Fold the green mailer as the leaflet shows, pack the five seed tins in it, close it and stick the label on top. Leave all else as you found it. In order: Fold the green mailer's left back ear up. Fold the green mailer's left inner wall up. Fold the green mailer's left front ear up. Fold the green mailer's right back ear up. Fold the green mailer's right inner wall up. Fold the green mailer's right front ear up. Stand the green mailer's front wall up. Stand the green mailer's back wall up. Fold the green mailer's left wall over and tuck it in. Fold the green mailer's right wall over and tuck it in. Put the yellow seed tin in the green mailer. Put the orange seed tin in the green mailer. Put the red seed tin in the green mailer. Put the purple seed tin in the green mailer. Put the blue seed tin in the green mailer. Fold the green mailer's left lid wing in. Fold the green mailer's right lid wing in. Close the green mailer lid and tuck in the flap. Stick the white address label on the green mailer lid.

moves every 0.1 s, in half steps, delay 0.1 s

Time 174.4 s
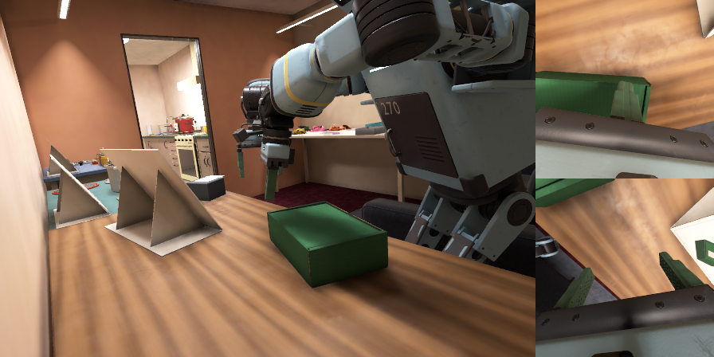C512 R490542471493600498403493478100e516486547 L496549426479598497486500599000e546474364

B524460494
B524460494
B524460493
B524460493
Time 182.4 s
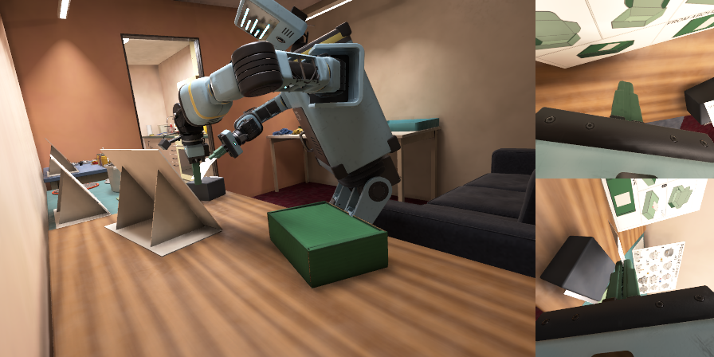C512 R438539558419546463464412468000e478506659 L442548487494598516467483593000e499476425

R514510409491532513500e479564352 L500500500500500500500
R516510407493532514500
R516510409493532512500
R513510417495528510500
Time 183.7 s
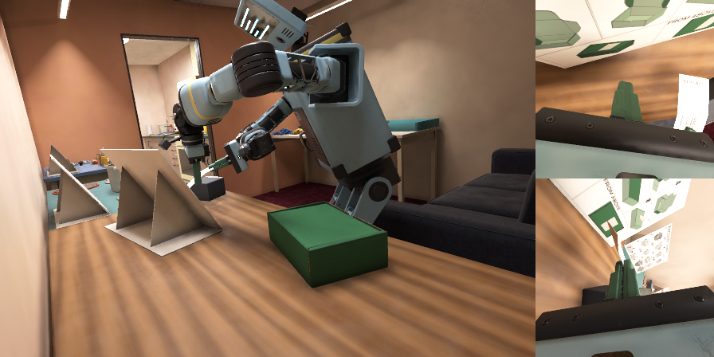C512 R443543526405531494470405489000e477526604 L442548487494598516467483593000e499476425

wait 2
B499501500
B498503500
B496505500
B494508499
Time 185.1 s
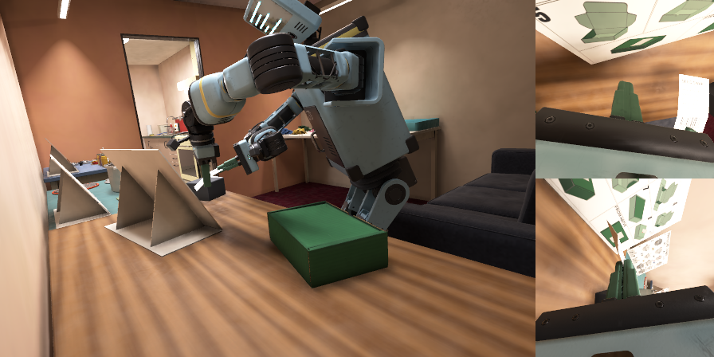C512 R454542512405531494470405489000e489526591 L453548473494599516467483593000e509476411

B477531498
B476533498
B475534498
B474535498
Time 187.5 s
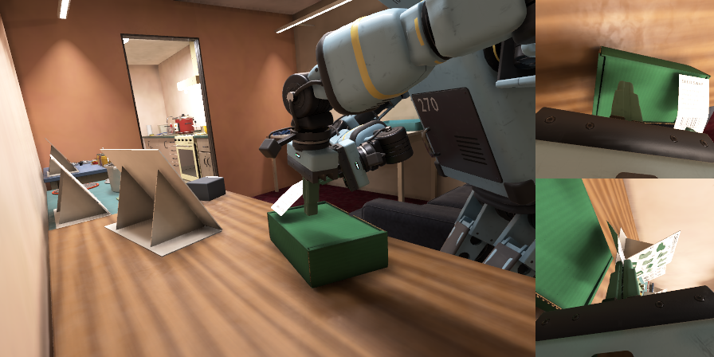C512 R521542427405531498469405490000e559526504 L518548388495598517471483594000e572476324

B487517499
B490514499
B492512499
B494509500
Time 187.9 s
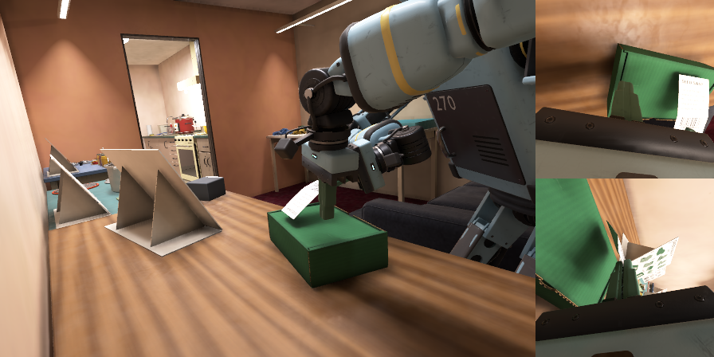C512 R528542419405531498469405490000e566526496 L524548380495598517471483594000e578476315

B495506500
hold
hold
hold
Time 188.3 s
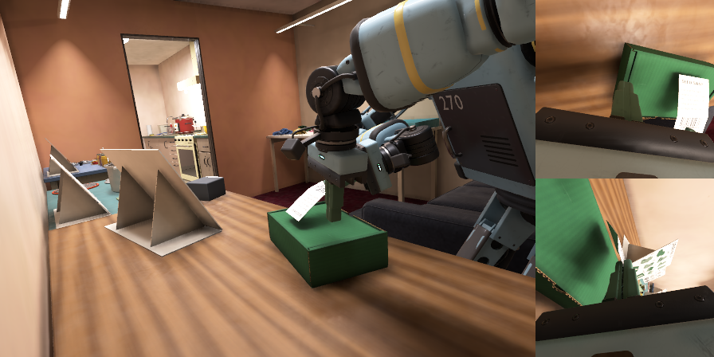C512 R529542417405531498469405490000e567526494 L526548378495598517472483594000e580476314

hold
hold
hold
hold
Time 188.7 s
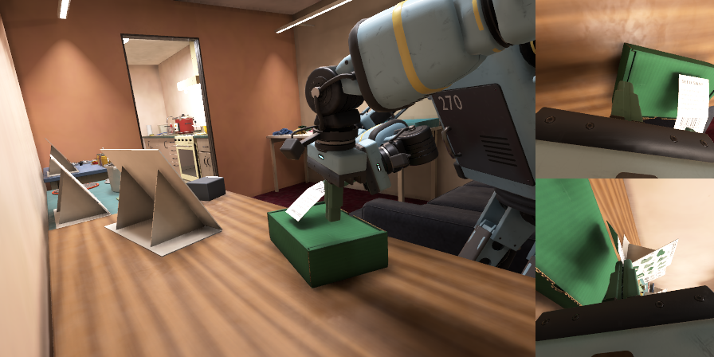C512 R529542417405531498469405490000e567526494 L526548378495598517471483594000e579476314

R500502502 L498500506
R501516508500498502500 L490502527496500498500
R501532514498496502500 L483506555490500497500
R503542514498496500500 L475508579486500495500
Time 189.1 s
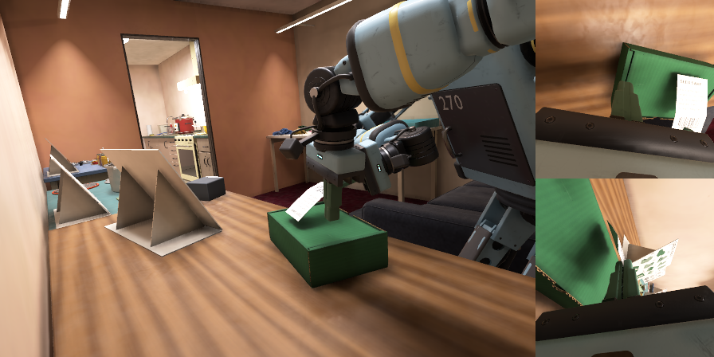C512 R529545418405530497470405490000e568528497 L525549382496599515471485595000e574476319

R509542511 L470508590484500495500
R514538507 L468510594482500495500e429494604
R514534505 L468514594484500497500e437496612
R510520503 L470526592e452512601
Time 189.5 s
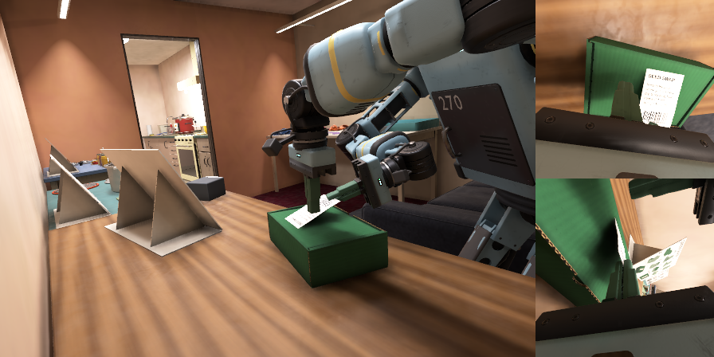C512 R531552420405530496470405490000e570531498 L519551399499600504471496596000e562476335

R502506500500498500500 L475540583498498500500e467528584
L485552551e480532557
L493550522
R502500500 L498534504
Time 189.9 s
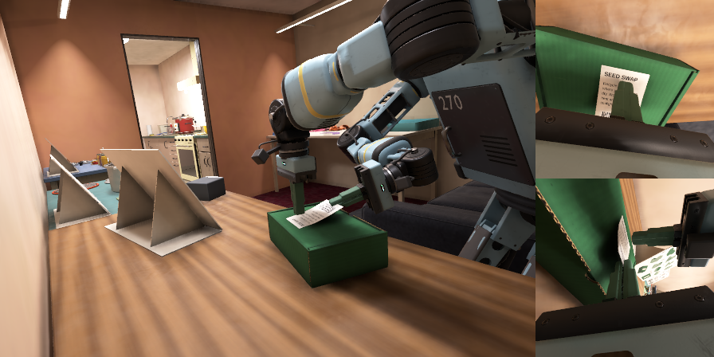C512 R532555420405530495471405490000e571532499 L514558416500600500470500595000e554480354

hold
hold
hold
R502500500500500500514
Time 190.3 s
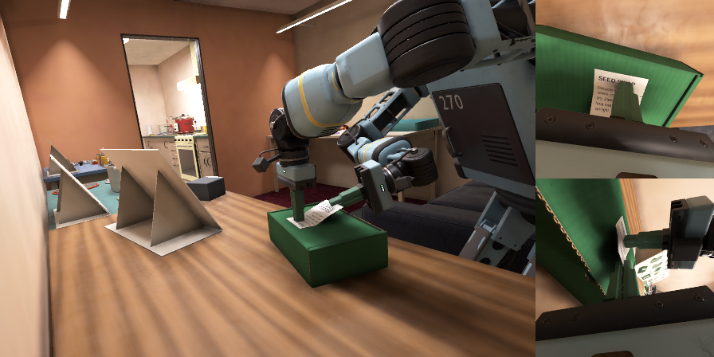C512 R532555420405530495471405490000e571531499 L514562417500600500470500595000e554482355

R502498500500500500509 L498510498500502500500
hold
hold
R506498500
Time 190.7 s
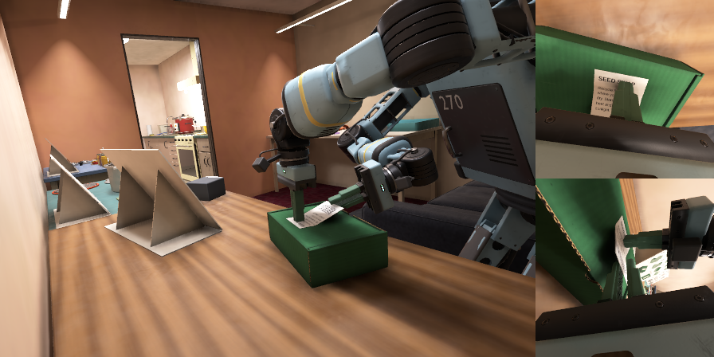C512 R532555420405530495471405490008e571531499 L514562417500600500471500596000e554482355

R526490508
R543480521500502500519
R525474550500506496500e494496532
R493472578500510492530e486484557 L502508500
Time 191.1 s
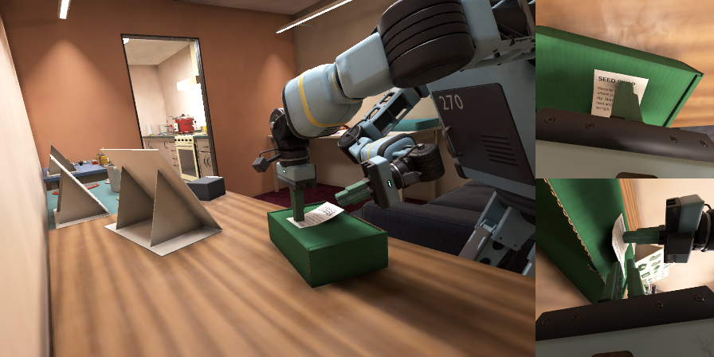C512 R539552424405530496470405490021e571532502 L514562417500600500471500596000e553482355

R472472588500512492500e488480571 L512494503
R468472590500512492518e491478576 L526482508
R470472590500510492500e495476578 L539484510
R473474586500510492513e499474576 L545500513
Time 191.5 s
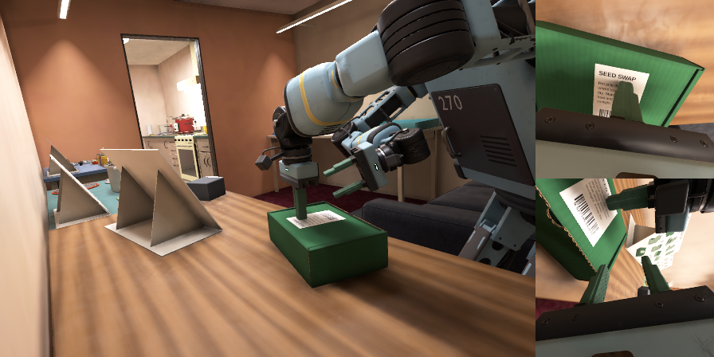C512 R533546443407537503463407493059e569527519 L517559418500600500471500596000e554480353

R473478576500508492500 L532518508
R476482565500508494500 L510524503
R488490537 L500518500
L502508500
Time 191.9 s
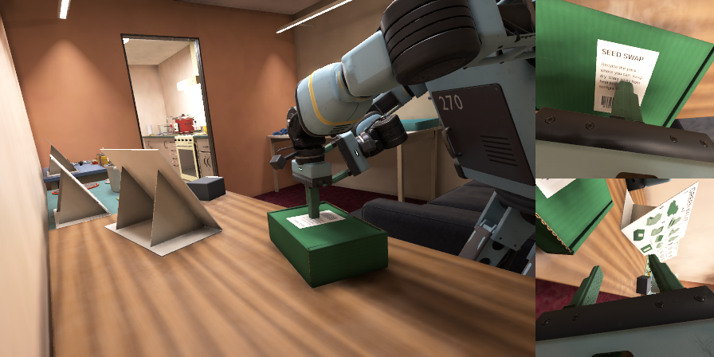C512 R528541458409541509458409495070e570523530 L523562419500600500471500596000e554482353

R498500500 L512494503
L528482508
L539484512
L545500515
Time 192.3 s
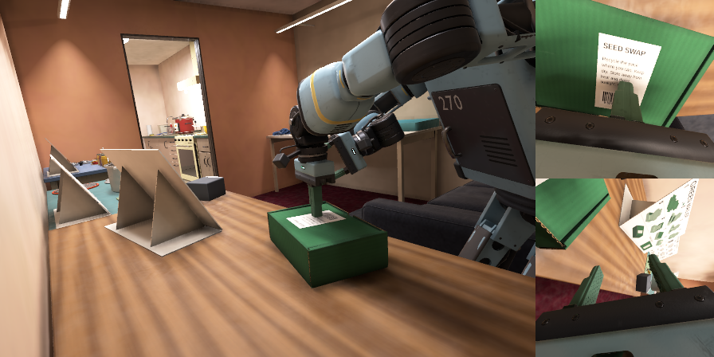C512 R528541458409541509458409495070e570523530 L527560421500600500471500596000e554480352

R500502500 L529518510
L510524503e498506506
L500518500
hold
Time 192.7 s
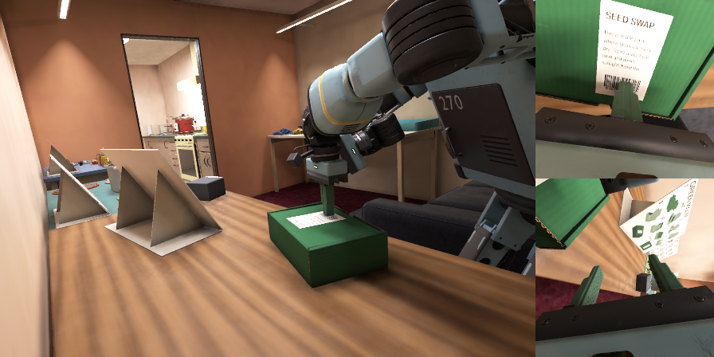C512 R528541458409541509458409495070e570523530 L532562422500600500471500596000e554481353

hold
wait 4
R496502502
hold
hold
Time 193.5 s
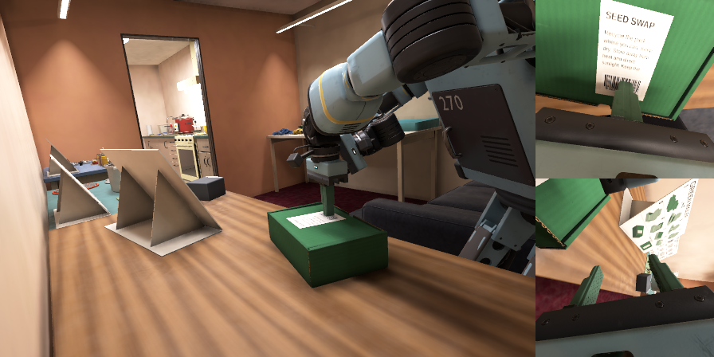C512 R528541459409541509458409495070e570523531 L532562422500600500471500596000e554481353

hold
L500474498500500500514
L502440492500500500531
L514424469
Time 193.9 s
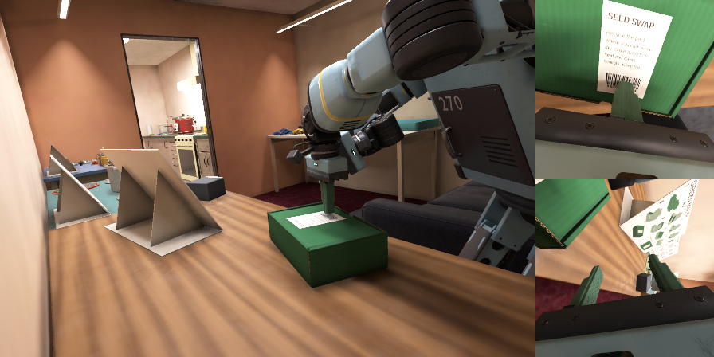C512 R528542459409541509458409495070e570524531 L532558422500600500471500596005e554480352

L530436438500500498533
R502500498 L537452416e541466416
L542468408500500500518e550474413
L546474407e560482408
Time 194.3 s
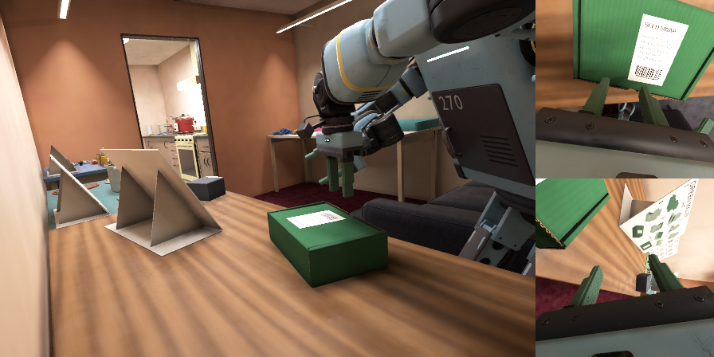C512 R528541459409541509458409495070e570523531 L538545408500600500471500596052e560472339

L546478407500500498511e566490412
L539478414e565490426
L532482430
L518488461
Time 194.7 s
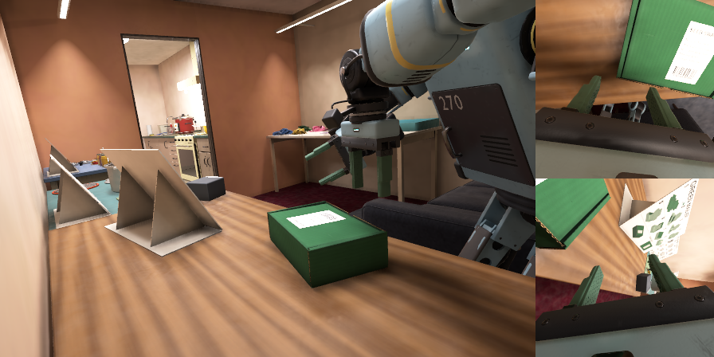C512 R528541459409541509458409495070e570523531 L547540389500600501471499596070e574469320

L507498486
hold
hold
hold
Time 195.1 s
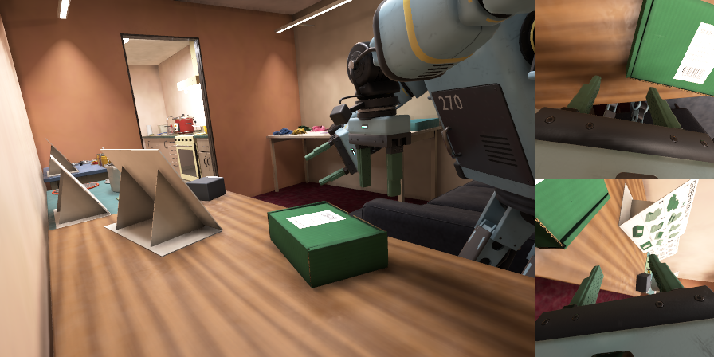C512 R528541459409541509458409495070e570523531 L549540386500600500471500596070e578469316

hold
hold
hold
hold
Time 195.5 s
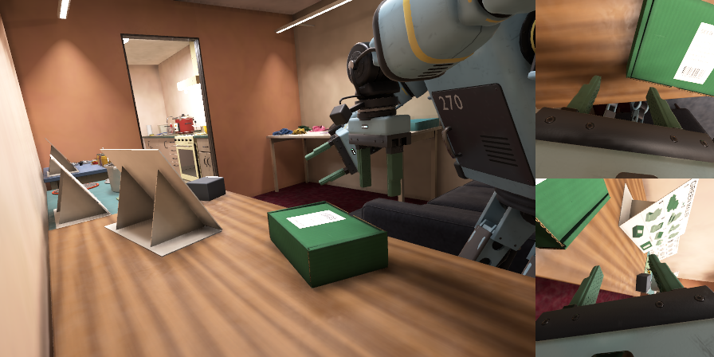C512 R528541459409541509458409495070e570523531 L549540385500600500471500596070e578469316

hold
hold
hold
hold
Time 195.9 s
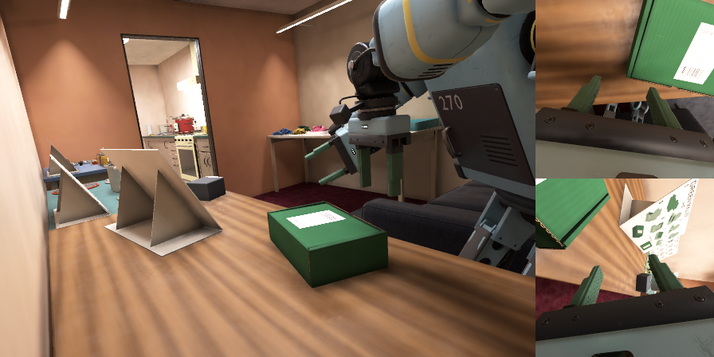C512 R528541459409541509458409495070e570523531 L549540385500600500471500596070e578469316

done
